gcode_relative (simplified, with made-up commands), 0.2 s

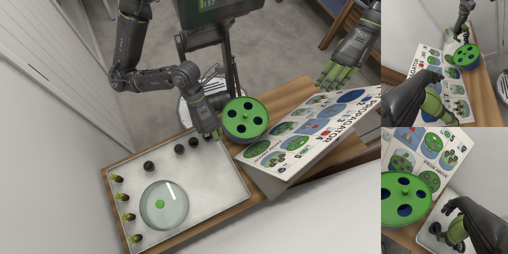R 390 -136 104, 0 1 -100, 98 22 0, 47, tips 15 16 124, 24 78 126, 6 78 125, -10 40 66, -21 39 59. L 363 248 218, 1 1 -100, -60 80 0, 96, tips 15 12 123, 21 -106 124, 4 -106 125, -13 -107 122, -28 -104 102. Base. Camera 654 -213 811, -38 2 -93, 27 96 -9

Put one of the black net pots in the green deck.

T1 G91 G1 X0.6 Y-8.4 Z-19.8 A0.0 B0.0 C-0.3 S46.6
T2 G91 G1 X-0.1 Y-0.3 Z0.1
